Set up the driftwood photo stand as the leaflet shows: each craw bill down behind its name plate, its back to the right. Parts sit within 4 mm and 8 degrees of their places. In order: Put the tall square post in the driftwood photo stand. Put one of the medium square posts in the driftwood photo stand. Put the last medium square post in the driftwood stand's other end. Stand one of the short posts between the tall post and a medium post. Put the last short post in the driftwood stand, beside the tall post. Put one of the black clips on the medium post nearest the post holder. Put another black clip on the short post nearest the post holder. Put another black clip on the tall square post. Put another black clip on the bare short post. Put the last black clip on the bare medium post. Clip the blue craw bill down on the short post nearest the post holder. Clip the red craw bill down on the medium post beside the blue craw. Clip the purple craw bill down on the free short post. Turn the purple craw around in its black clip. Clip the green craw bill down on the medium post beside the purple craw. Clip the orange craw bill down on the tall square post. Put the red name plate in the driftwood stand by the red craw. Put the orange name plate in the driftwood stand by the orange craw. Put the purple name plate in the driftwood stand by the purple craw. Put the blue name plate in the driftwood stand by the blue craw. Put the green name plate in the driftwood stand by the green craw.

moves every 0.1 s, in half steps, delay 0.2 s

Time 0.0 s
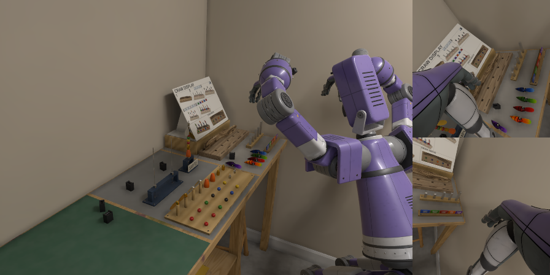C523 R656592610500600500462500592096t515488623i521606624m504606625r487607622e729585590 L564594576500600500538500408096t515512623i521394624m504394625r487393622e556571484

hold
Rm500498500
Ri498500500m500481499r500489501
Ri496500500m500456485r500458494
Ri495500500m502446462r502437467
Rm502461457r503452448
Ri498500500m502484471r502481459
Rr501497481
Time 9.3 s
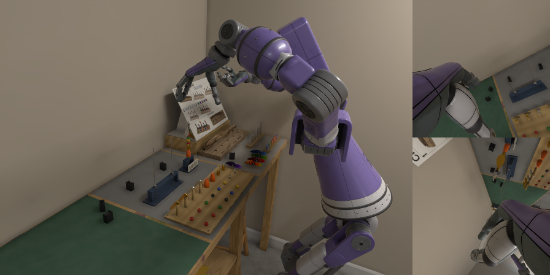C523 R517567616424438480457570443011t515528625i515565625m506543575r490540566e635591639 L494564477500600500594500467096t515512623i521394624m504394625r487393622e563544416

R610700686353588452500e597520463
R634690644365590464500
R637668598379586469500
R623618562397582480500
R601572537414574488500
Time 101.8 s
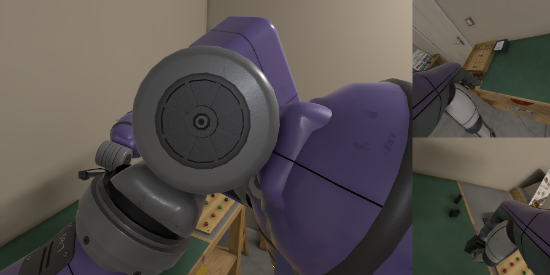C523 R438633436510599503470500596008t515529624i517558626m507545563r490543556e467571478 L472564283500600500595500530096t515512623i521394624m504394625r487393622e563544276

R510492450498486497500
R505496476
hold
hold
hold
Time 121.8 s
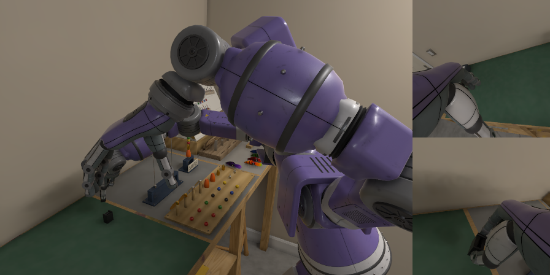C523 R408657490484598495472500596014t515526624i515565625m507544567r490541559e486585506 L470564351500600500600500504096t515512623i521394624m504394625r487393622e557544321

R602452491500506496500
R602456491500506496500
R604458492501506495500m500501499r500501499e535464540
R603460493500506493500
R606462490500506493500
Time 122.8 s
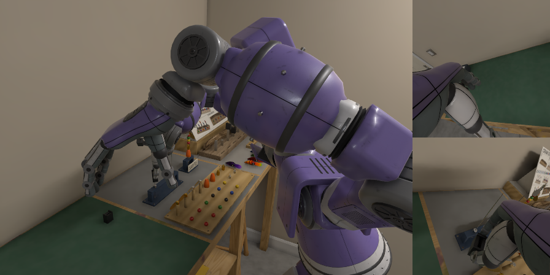C523 R460634485488599496481501598014t515526624i515565625m507545563r490543556e503568527 L470563352500600500600500504096t515512623i521394624m504394625r487393622e557544321

R531492498
hold
R500500500
R499500498501500497500
hold
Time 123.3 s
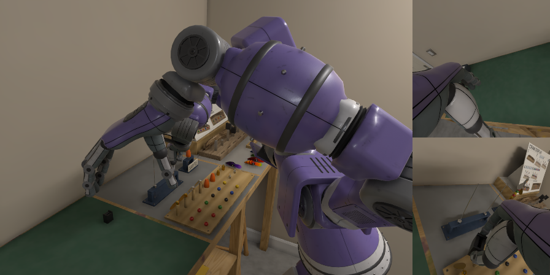C523 R470631485489599497483502599014t515526624i515565625m507545563r490543556e505567528 L470564351500600500600500504096t515512623i521394624m504394625r487393622e557544321

R500500500
hold
B499498499
B498495497
B497491494
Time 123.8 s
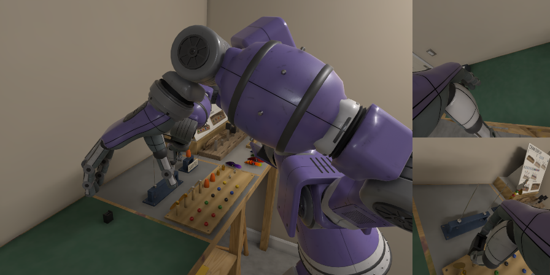C523 R470631485490599497483501599014t515526624i515565625m507545563r490543556e505567528 L470564351500600500600500504096t515512623i521394624m504394625r487393622e557544321

B495487492
B493483489
B492479487
B491476485
B490474484
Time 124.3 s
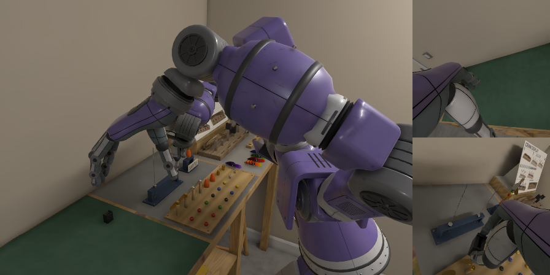C523 R474631495490599497486501599014t515526624i515565625m507545563r490543556e511567538 L470564362500600500600500500096t515512623i521394624m504394625r487393622e556544329

B488471482
B487468480
B486465478
B486465477
B485463476
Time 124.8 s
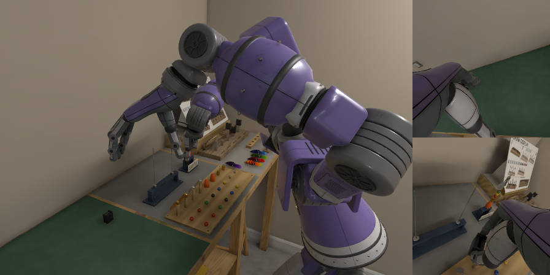C523 R483631515490599498492501600014t515526624i515565625m507545563r490543556e521567553 L472564383500600500600500494096t515512623i521394624m504394625r487393622e555544342

B484461475
B483460475
B483460474
B484460475
B484459474
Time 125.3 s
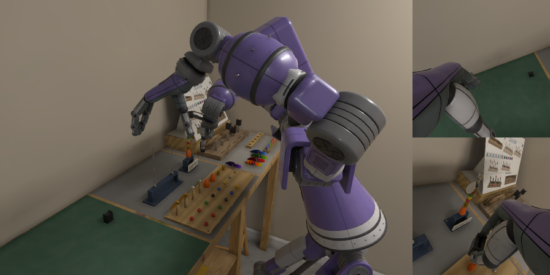C523 R501631546490599499502502600014t515526624i515565625m507545563r490543556e544567582 L477564416500600500599500485096t515512623i521394624m504394625r487393622e556544369

B485461476
B485462476
B485464477
B486466478
B487468479
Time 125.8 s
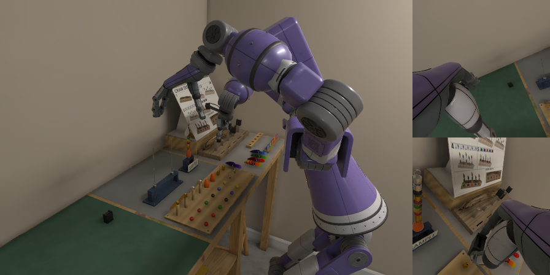C523 R520631573490599500511502599014t515526624i515565625m507545563r490543556e565567605 L483564445500600500597500476096t515512623i521394624m504394625r487393622e558544391

B488470481
B489472482
B490475485
B492479487
B493482489
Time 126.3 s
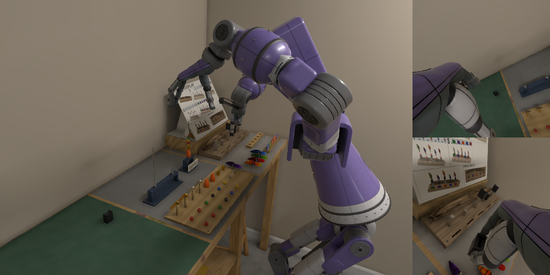C523 R534631590489599500517502598014t515526624i515565625m507545563r490543556e580567618 L490564465500600500595500470096t515512623i521394624m504394625r487393622e561544405

B495486491
B496490493
B497494496
hold
hold
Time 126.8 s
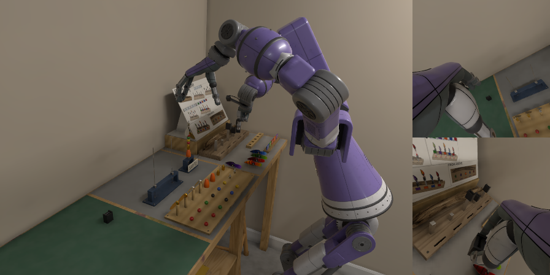C523 R542631600489599501521502598014t515526624i515565625m507545563r490543556e591567627 L494564476500600500594500467096t515512623i521394624m504394625r487393622e563544415

hold
hold
hold
hold
hold
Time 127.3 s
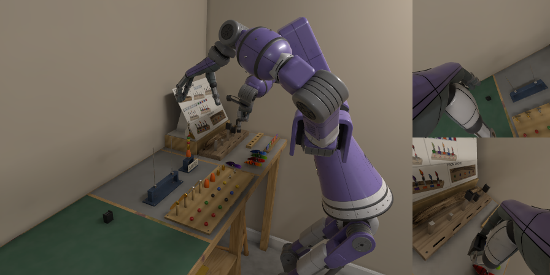C523 R543631600490599501521501598014t515526624i515565625m507545563r490543556e591567627 L494564476500600500594500466096t515512623i521394624m504394625r487393622e563544415

hold
R495506508500492500500
R492512518500482500500
R488520530499472503500
R483526538499462503500
R478532548499450503500
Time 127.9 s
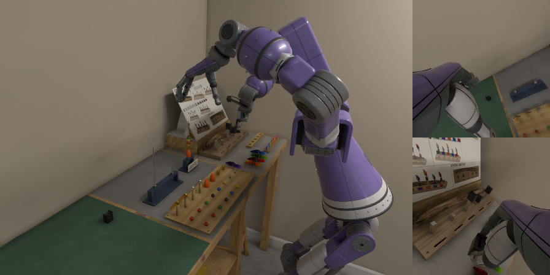C523 R542632601490599500515501599014t515526624i515565625m507545563r490543556e593568628 L494564476500600500594500466096t515512623i521394624m504394625r487393622e563544415

R473538556500442504500
R470540560499438505500e579538527
R471542561499438505500e582542524
R470540560499438505500e574554519
R471540561499440505500
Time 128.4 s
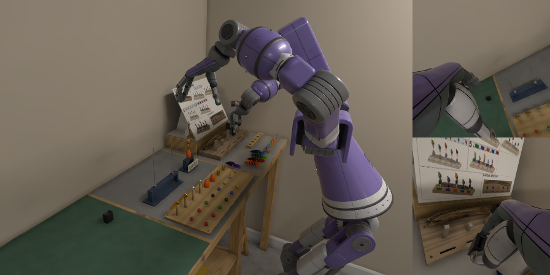C523 R535642615489599493465502594014t515526624i515565625m507545563r490543556e612579637 L494564476500600500594500466096t515512623i521394624m504394625r487393622e563544415

R471540561499440505500
R472538559499440505500
R476532549500450504500
R478526541500460504500
R484518528499472503500
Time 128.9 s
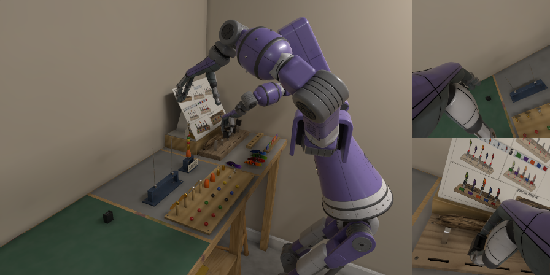C523 R528652630491599487422502563014t515526624i515565625m507545563r490543556e623588639 L494564476500600500594500466096t515512623i521394624m504394625r487393622e563544415

R491512520499480503500
R496504509
hold
Rt502508499
hold
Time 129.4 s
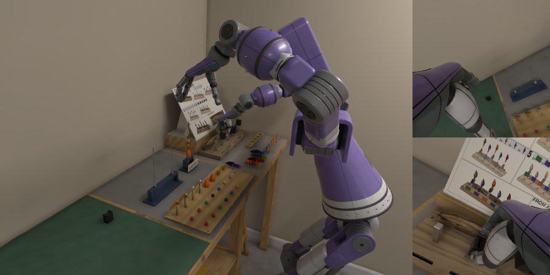C523 R525656636492599485412500547014t515526624i515565625m507545563r490543556e623589639 L494564476500600500594500466096t515512623i521394624m504394625r487393622e563544415

R498502501
R498506501498504501500
R497508499498506501500
R499510498497506499500
R500510500
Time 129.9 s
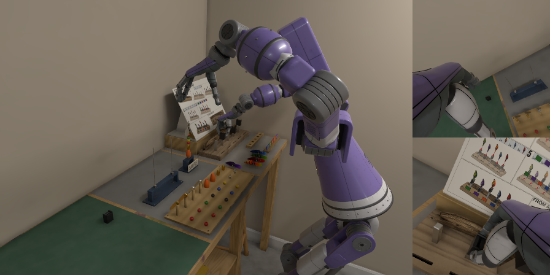C523 R525656636491598484412500548014t516526624i515565625m507545563r490543556e623589639 L494564476500600500594500466096t515512623i521394624m504394625r487393622e563544415

R501512502500500500500
R501510502
R500510500
R500510500t500508498i501491498
hold
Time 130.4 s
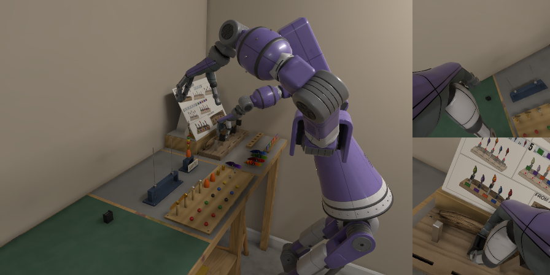C523 R525659636491598484413500550014t516526624i515565625m507545563r490543556e622590639 L494564476500600500594500466096t515512623i521394624m504394625r487393622e563544415

hold
R498500501
hold
R500500500t500506499i501494499
Rt500502500i500498500
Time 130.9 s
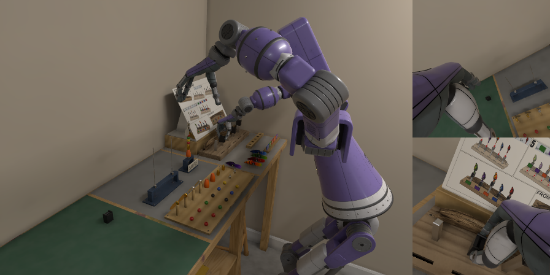C523 R524660636491598484413500550014t516525624i515565625m507545563r490543556e622590639 L494564476500600500594500466096t515512623i521394624m504394625r487393622e563544415

Rt500499500i500501500
Rt500499500
Rt500498500i500502500
Rt500498500i500502500
Rt500495500i500507500m500500502r500499502
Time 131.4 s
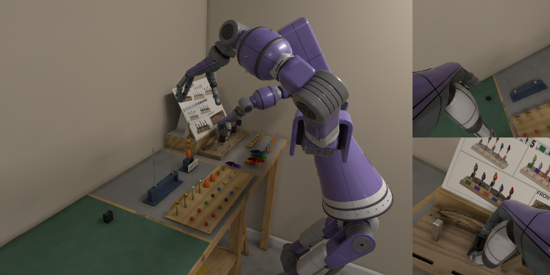C523 R525660636491598484413500549017t516524625i515567626m507545563r490543556e622590639 L494564476500600500594500466096t515512623i521394624m504394625r487393622e563544415

Rt499497500m500499506r500499505
Rm500498507r500499505
Rm499499507r500499506
R500498500m499500505r500499505
R500484500r500499504
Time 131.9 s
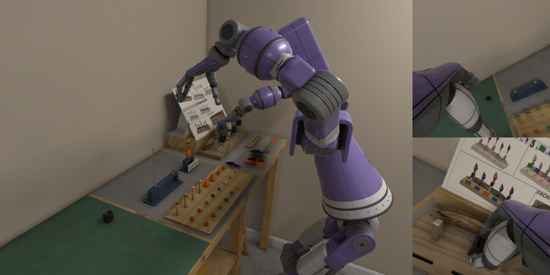C523 R525660636491598484413500550023t515520625i515574626m507543569r490541561e622590639 L494564476500600500594500466096t515512623i521394624m504394625r487393622e563544415

R502468499m500501502
R510454494501504497500
R523448484500510493500
R543446470501516490500
R560448460503518486500
